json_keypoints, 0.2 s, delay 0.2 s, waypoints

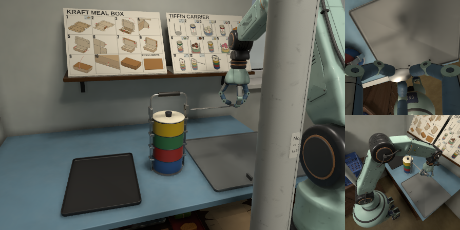R 489 -103 239, -8 0 -100, -76 -64 6, 29, tips 0 -23 132, 19 11 132, -19 11 133. Base. Camera -277 431 545, 88 -31 -37, -32 -95 3
{"arm": {"points": [498.6, -102.5, 358.8, 508.1, -87.1, 237.7, 470.9, -118.4, 240.6], "thumb": [0.0, -22.9, 132.0], "index": [19.4, 10.9, 132.3], "middle": [-19.0, 10.9, 133.2]}, "base": [0.0, 0.0, 0.000]}

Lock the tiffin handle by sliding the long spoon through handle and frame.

{"arm": {"points": [500.9, -94.1, 357.9, 508.4, -80.4, 236.8, 474.3, -109.4, 239.7], "thumb": [0.0, -20.7, 131.2], "index": [18.1, 9.9, 131.8], "middle": [-17.6, 9.2, 132.0]}, "base": [-0.1, 0.0, 0.000]}
